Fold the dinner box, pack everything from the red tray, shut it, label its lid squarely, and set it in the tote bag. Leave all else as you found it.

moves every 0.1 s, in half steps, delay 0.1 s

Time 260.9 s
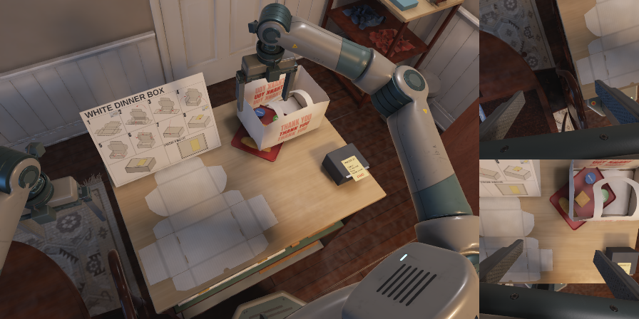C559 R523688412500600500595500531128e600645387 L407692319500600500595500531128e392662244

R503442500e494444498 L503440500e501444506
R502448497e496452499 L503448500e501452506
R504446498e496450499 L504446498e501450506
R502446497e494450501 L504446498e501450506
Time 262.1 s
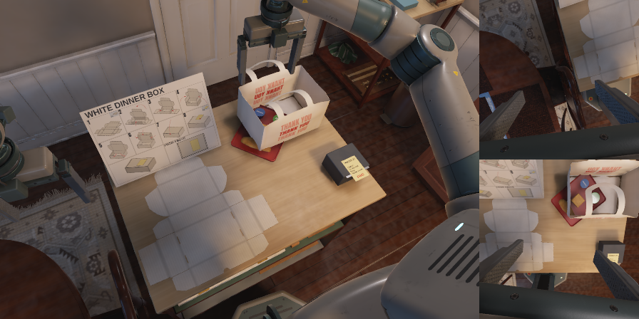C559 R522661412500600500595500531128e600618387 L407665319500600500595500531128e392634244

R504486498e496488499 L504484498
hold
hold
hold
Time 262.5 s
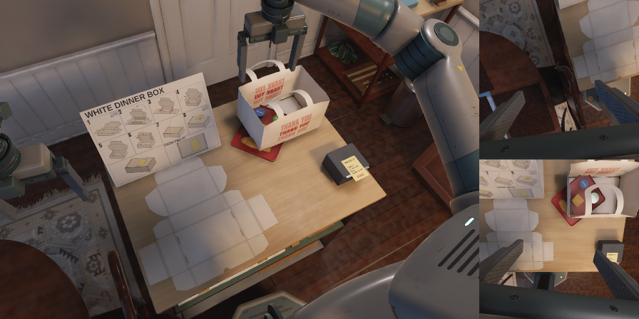C559 R522660412500600500595500531128e601617387 L407664319500600500595500531128e392633244

hold
hold
B494496507
B482487519
B470477533
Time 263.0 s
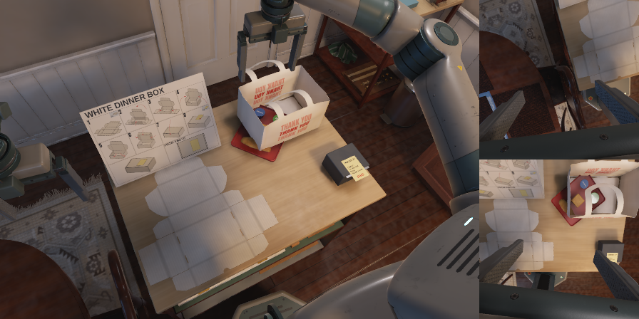C559 R521661412500600500595500532128e600616386 L407664317500600499595500532128e395633238

B463472541
B461471542
B467476536
B479485523
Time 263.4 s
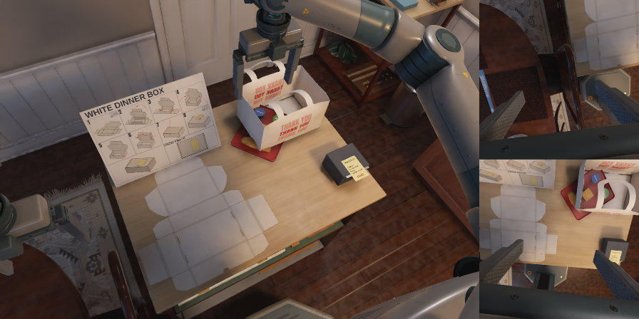C559 R520659393500600500590500543128e600616379 L418663286500600500590500543128e413633208

hold
hold
hold
hold
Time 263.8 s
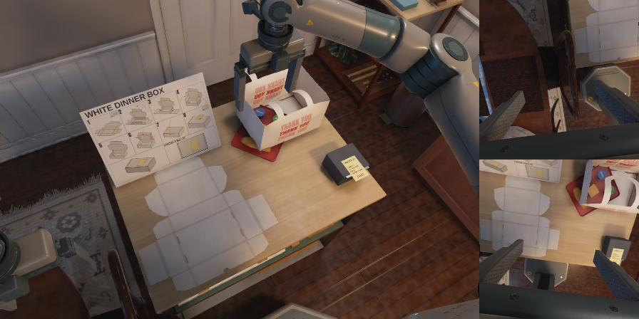C559 R518661392500600500589500545128e599617378 L418664282500600500589500545128e415633205

hold
hold
hold
hold
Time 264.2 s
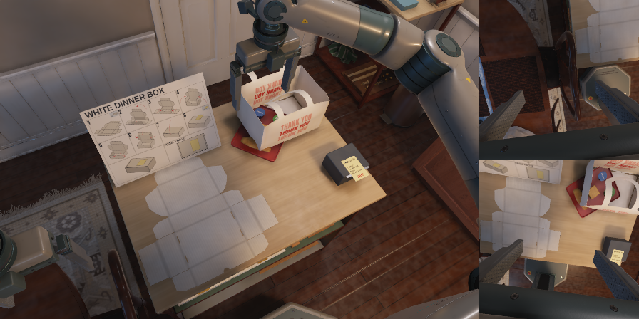C559 R519659390500600500589500545128e600616378 L420663280500600500589500545128e415633204

hold
hold
hold
hold
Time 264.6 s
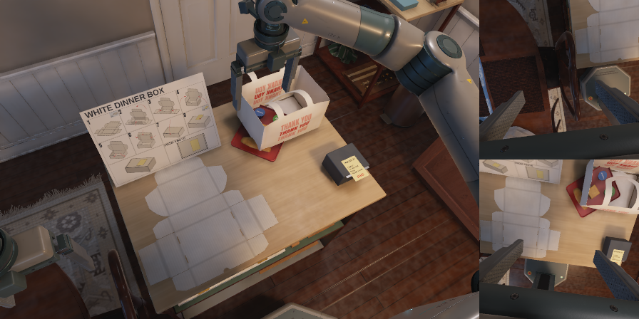C559 R518660392500600500589500545128e599617378 L418664282501600500589500545128e415633205

R509496494 E499500
R506498497 E484496
E455488
E423479
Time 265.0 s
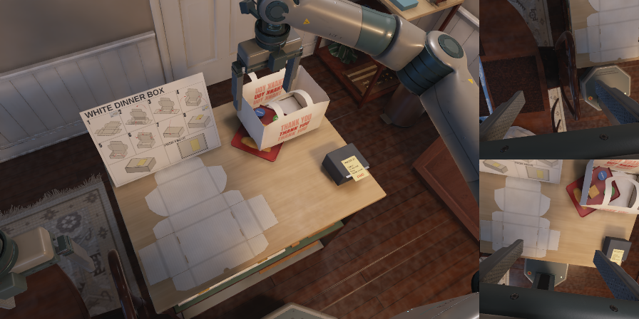C559 R519660391500600500589500545128e599617378 L419664281500600500589500545128e415633205

L501500501 E401473
E399473
E419478
hold
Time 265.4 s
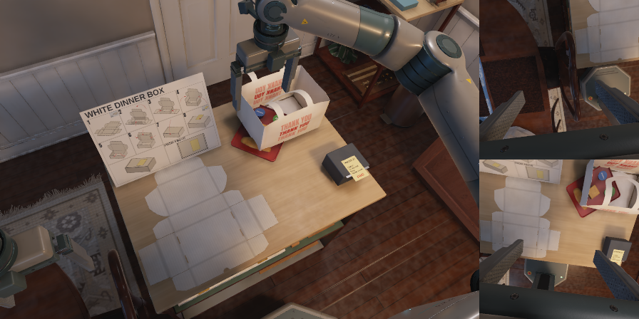C559 R518660391500600500589500545128e599617378 L419664282500600500589500545128e415633205

hold
hold
hold
hold
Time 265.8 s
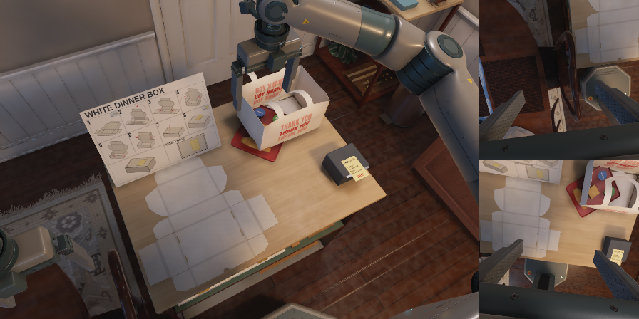C559 R518660391500600500589500545128e599617378 L419664281500600500589500545128e415633205

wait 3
R503500497
R500504494498504501500
R497508489495506503500
R492512483490510506500
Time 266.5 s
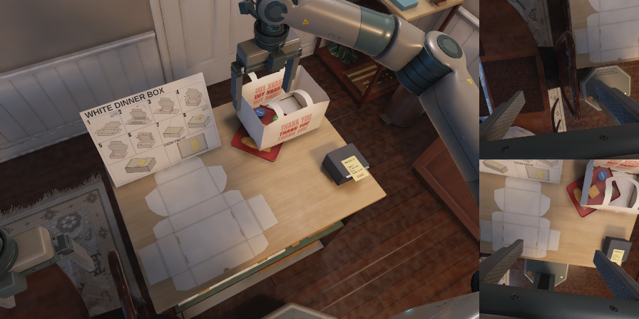C559 R518661390500600499590501544128e599617378 L419664281500600500589500545128e415633205

R489516478488512507500e496508501
R486520474485516508500e499512502
R484524469483520508500e498512501
R479526463479524509500e498520501
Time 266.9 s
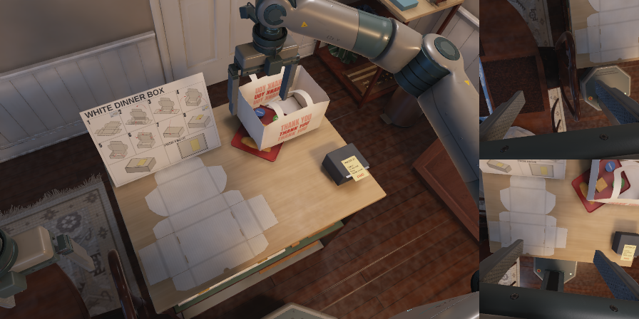C559 R515664387496600492593507537128e600619378 L419664282500600500589500545128e415633205

R477528456475528510500e501524502
R473530453470530511500e505530503
R471530447466534512500e505534505
R468528444462538510500e503534505
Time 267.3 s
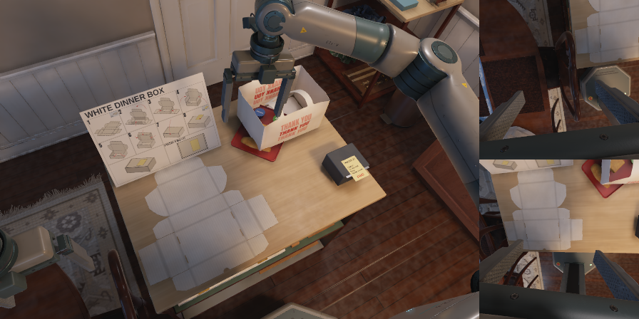C559 R510670379487596477597517517128e601623379 L419664282500600500589500545128e415633205

R465526439457544507500e503540503
R461522436453548506500e505542503
R459518435448552502500e505542503 Le497500505
R457512435444554500500e510542503
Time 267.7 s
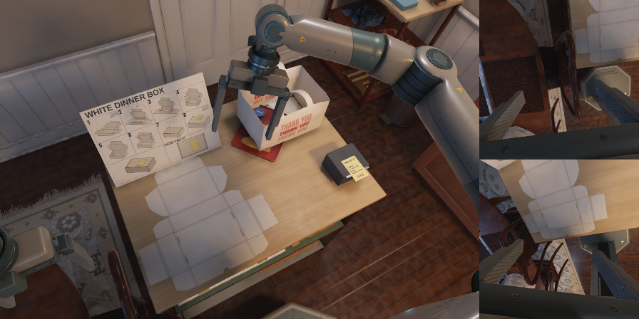C559 R504674370477589460597521489128e603630380 L419664281500600500589500545128e415632204

R457508437439558496500e508548502
R456502441434560493500e512552501
R454496448426564489500e512552501
R452494454422564483500e513552499
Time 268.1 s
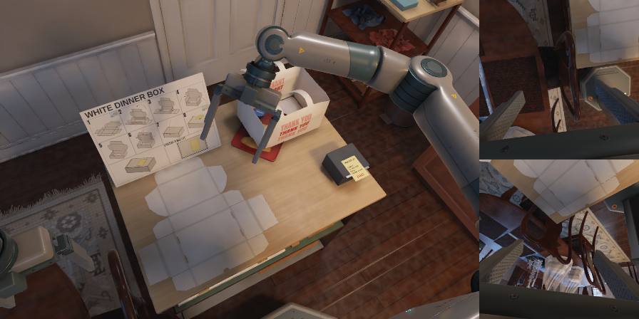C559 R495675358460569439585503447128e605637381 L419664281500600500589500545128e415633205

R452490464416566480500e513554499
R450486476412566474500e513554497
R453486491406566471500e518558496
R453488504402566465500e518560494
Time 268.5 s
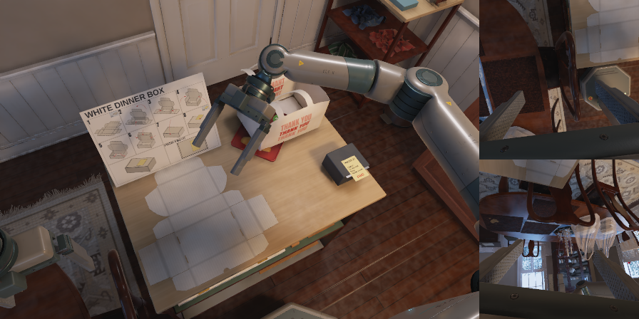C559 R486673354443542430557459429128e608645381 L419664282500600500589500545128e415633205

R456494519394566461500e520564493
R457500536391564460500e521562491
R461514552385564457500e521562491
R466528563381562456500e523562490
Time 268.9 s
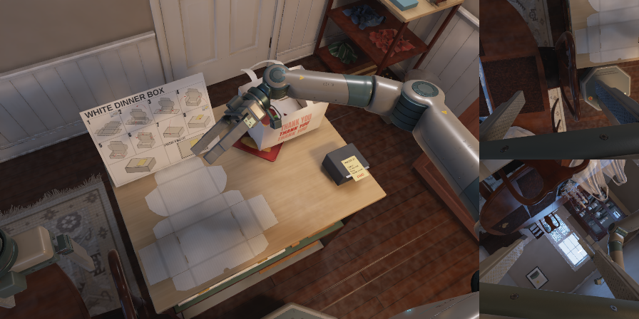C559 R478674359424516437516411457128e612655380 L419664282500600500589500545128e415633205

R473544576378560453500
R482560584374558454500
R490580591372558453500
R500602591369558455500
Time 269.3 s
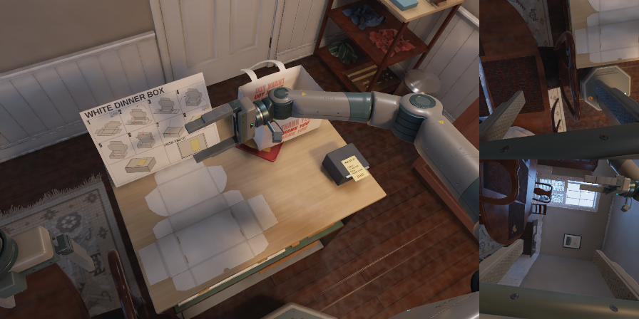C559 R473683372408503461485406529128e617665378 L419664282500600500589500545128e415633205

R513622590369558456500
R527642586367558456500
R539658579366558458500
R550674567368560458500
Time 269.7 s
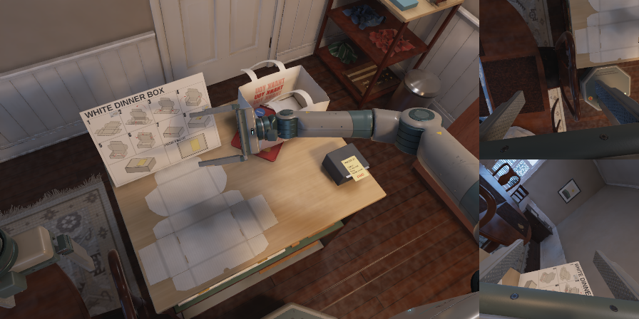C559 R475702386401508487485451586128e622674375 L419664282500600500589500545128e415633205

R562690556370564459500
R572698542375570458500
R571694529388570455500
R561668520409566455500e486530484
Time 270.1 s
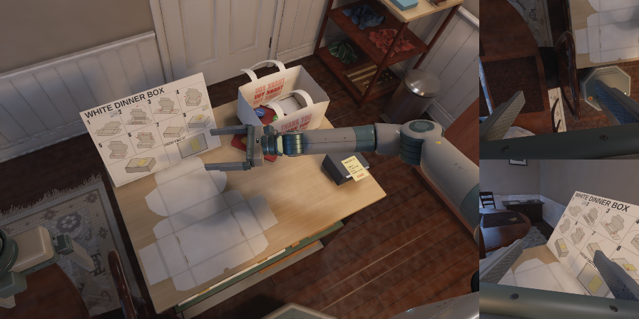C559 R487739396407536512525532591128e627683371 L419664282500600500589500545128e415633205

R543630516435556456500
R529594514458544456500
R517564513474534458500e445498498
R512542509484526458500e438494498
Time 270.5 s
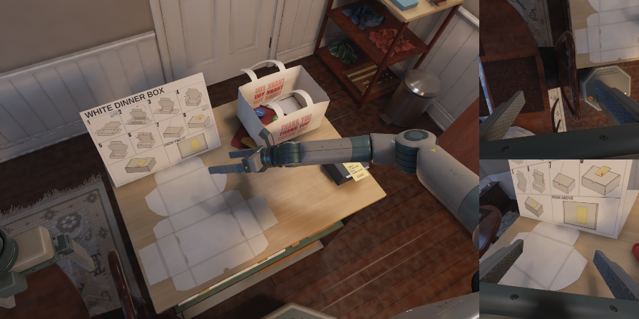C559 R492758399425563521558547566128e621685369 L419664281500600500589500545128e415633205

R509528506490520460500e437496495
R510518501492516461500e435492495
R512512495493514463500e437492496
R513508489493512463500e438490494
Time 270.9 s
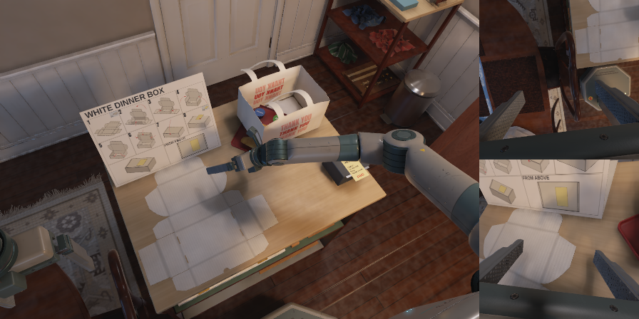C559 R493763400442578524573537557128e612684369 L419664282500600500589500545128e415633205

R515502483493510465500e440492492
R515496481492508467500e442490493
R520496479492508469500e448490492
R519494476491508471500e451492491
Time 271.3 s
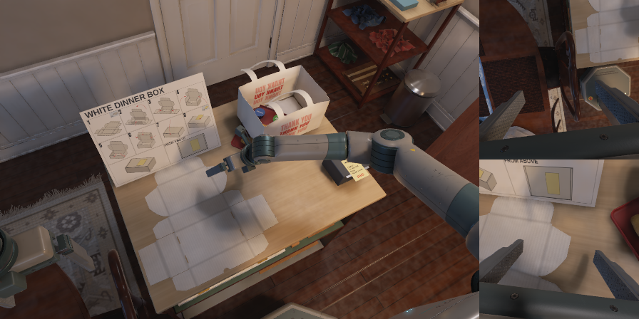C559 R495763398460589524583523551128e603682368 L419664281500600500589500545128e415633205

R521490475491506473500e453492491
R519488474492504475500e455492492
R519488476494504478500e459492491
R517488476493504480500e461494490
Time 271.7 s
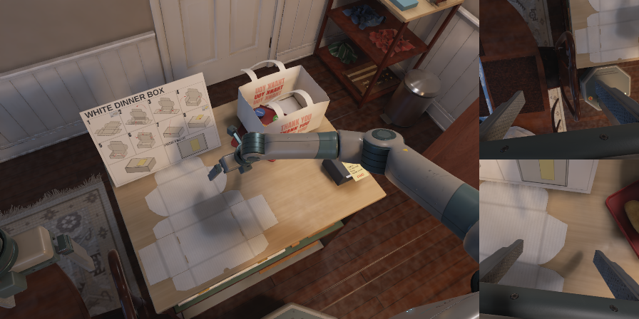C559 R498762394476595520587512548128e597681366 L419664281500600500589500545128e415633205

R516486477493504481500e465494491
R516486479494502482500e469494492
R513488481495500486500e473496493
R512490485497500489500
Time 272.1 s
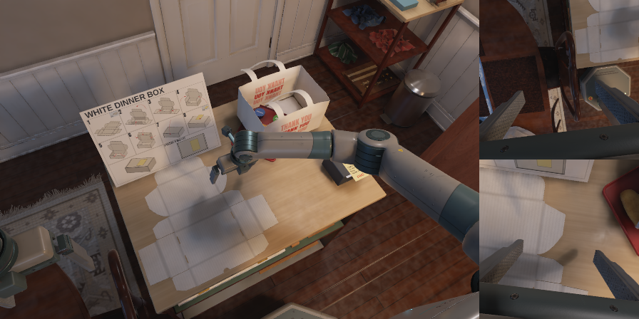C559 R501760390487598517589504546128e593680365 L419664281500600500589500545128e415633205

R510492486496500491500
R509494490
hold
R505496497
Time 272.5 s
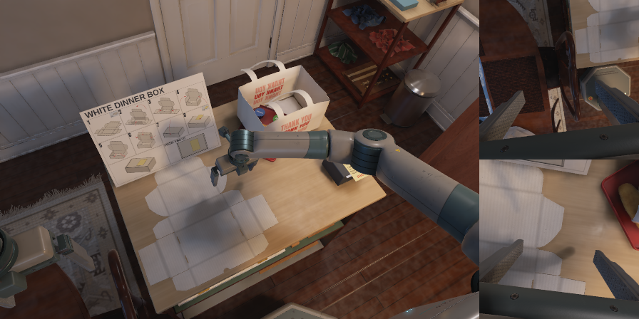C559 R502759388492598515589500546128e591680365 L419664281500600500589500545128e415633205

hold
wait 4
R505496497
hold
hold
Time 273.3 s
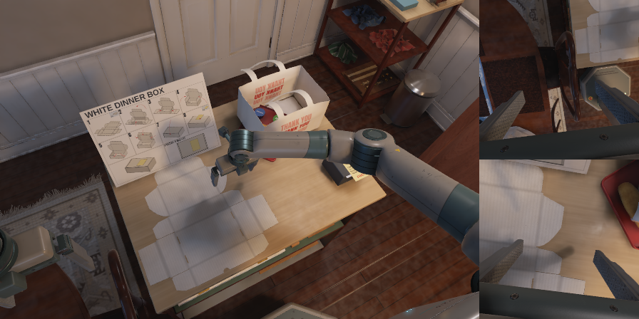C559 R502759388492598515589500546128e592680365 L419664281500600500589500545128e415633205

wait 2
L504498501
L508504510
L511512528501500498500
L516524548503500495500e494504538
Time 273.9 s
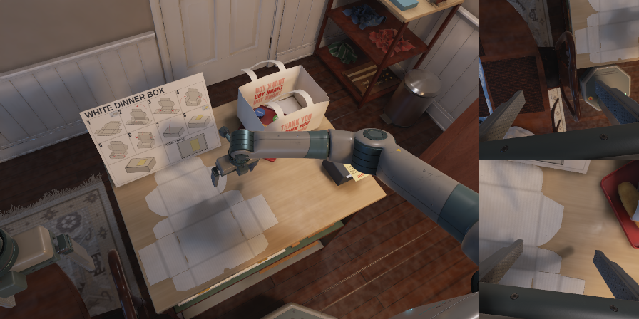C559 R502759388492598515589500546128e592680365 L419665283500600500589500545128e415633206

L521536568504500493500e493500548
L529546586506500493500e495500559
L535556602505500495500e495500573
L540564614507500496500e496500584
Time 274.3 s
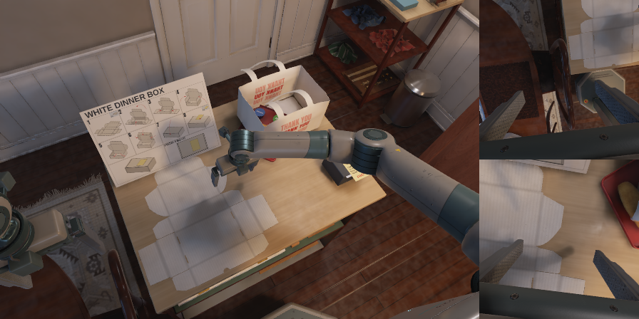C559 R502759388492598515589500546128e592679365 L422671294504600502589495545128e414633215

L544570622507500496500e498496591
L545576626509500498500e502492594
Re492496498 L545578626508498500500e507486597
Re492496500 L544582622508498502500e512482601
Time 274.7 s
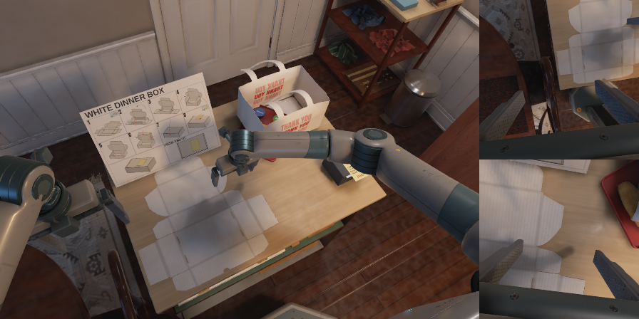C559 R502759388492598515589500546128e592679365 L429685318507600505589492545128e414632231

Re496498501 L539580616509498505500e517478600
Re491506495 L533578608508498508500e520476596
L525572598510498511500e522474589
L520564586509500513500e525472585
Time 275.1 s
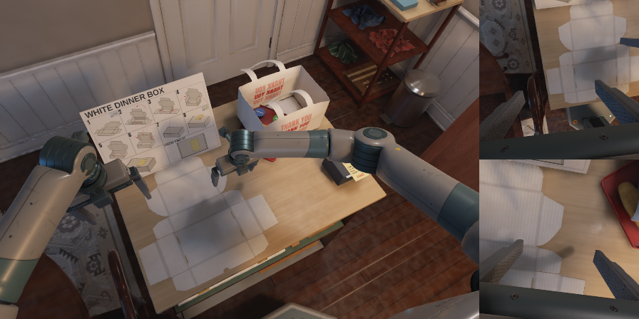C559 R502759388492598515589500546128e592679365 L434698335504600508589493546128e417628247

L511556575509500513500e526472580
L505546566509500513500e525476569
L500538554507500512500e524476558
L497528543508500510500e521480551
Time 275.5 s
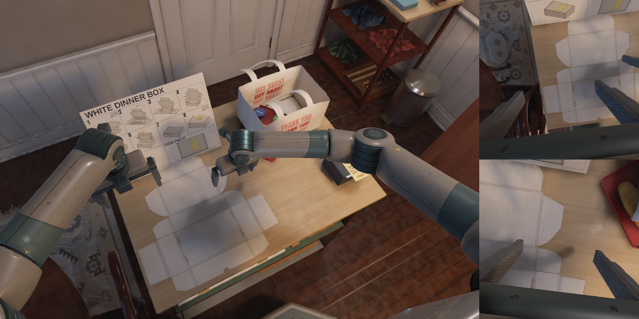C559 R502759388492598515589500546128e592679365 L436708348497599512589497546128e421623259

L496520530506502508500e517484538
L497512518505502505500e512492526
L500504508
L501500502501500502500
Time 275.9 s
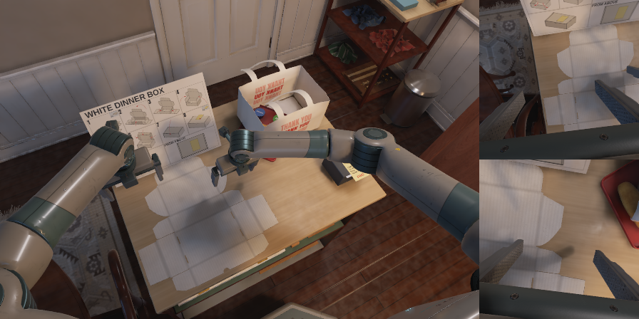C559 R502759388492598515589500546128e592679365 L435712353493599515589499545128e423620263

hold
L504498499
hold
hold
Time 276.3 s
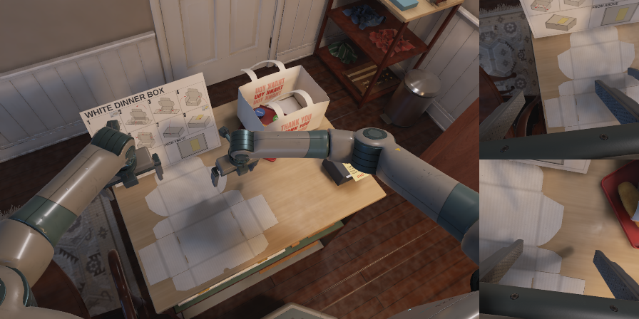C559 R502759388492598515589500546128e592679365 L435712354492598515589500545128e423620263

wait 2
L505496497
L507494498
hold
L505496497
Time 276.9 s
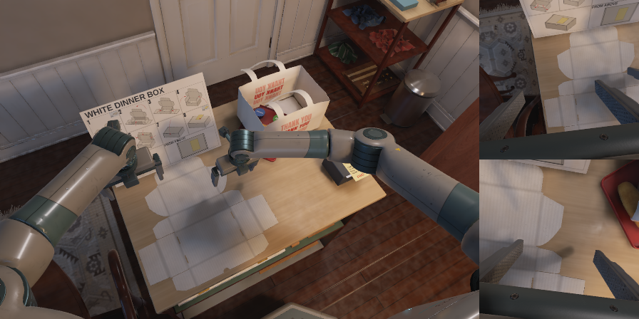C559 R502759388492598515589500546128e592679365 L435711354492598515589500545128e423620263

hold
hold
hold
R502506499500502500460 L502542499500500500460
R502514499500502500460 L502586501500500500460
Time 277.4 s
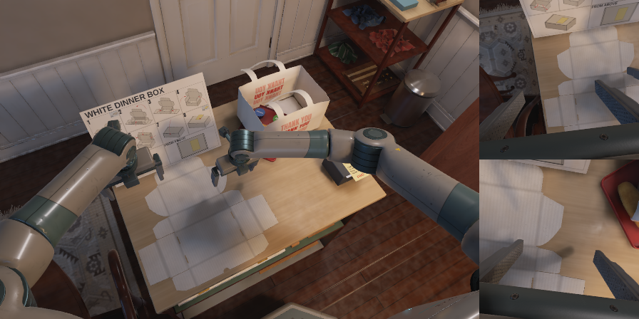C559 R502759388492598515589500545108e592679365 L435715353492599515589500545114e423621263

R502520501501500498460 L502624499500500500460e508568531
R502522501501500498460 L502632501500500500460e510572532
R502522501500500500460 L502634501502500501460e514574533
R504522499500500500460 L502632499502500501460e516576531
